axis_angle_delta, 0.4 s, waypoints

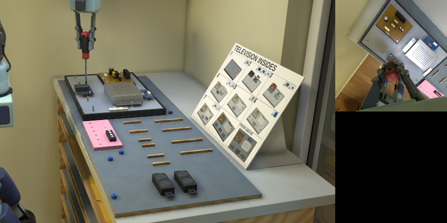R 383 298 212, 0 0 -100, 82 -58 0, 30. Base. Camera 57 -1533 644, 32 88 -35, 95 -32 4

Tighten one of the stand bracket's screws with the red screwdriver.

position: 0.0 0.0 -0.6; rotation: 0.04 0.01 -1.00 1.1; gripper: 1.6
base: 0.0 0.0 0.0
